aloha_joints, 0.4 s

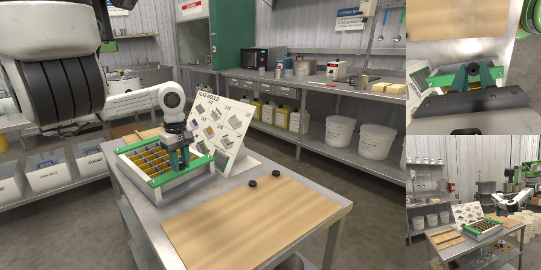R joints -101 69 95 125 -70 -97 -120, 589 188 148, 1 0 -100, -99 -12 0, 29. Torso joints 527. Base. Camera 331 -412 526, 46 79 -39, 85 -53 -7
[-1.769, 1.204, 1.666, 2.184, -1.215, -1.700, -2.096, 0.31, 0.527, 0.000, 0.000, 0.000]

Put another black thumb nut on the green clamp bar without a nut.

[-2.021, 1.175, 1.673, 2.238, -1.195, -1.737, -2.459, 0.00, 0.527, 0.000, 0.000, 0.000]
